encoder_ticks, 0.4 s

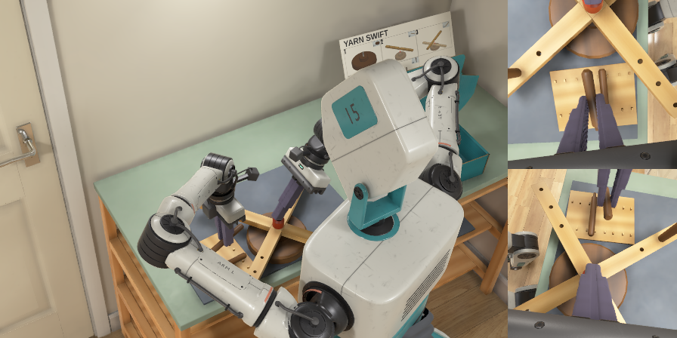R joints 121 60 -128 131 -81 42 172, 383 -127 863, 17 48 -86, 94 -33 0, 0. L joints 109 15 -112 93 -70 68 -33, 442 8 849, -1 -9 -100, -97 26 -1, 13. Torso joints 274. Base. Camera -338 911 2284, 43 -56 -71, -77 -63 3
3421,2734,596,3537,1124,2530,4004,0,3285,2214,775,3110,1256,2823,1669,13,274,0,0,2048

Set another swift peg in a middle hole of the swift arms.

3416,2729,592,3535,1118,2527,4007,0,3260,2381,846,3222,1314,2752,1621,0,273,0,0,2048
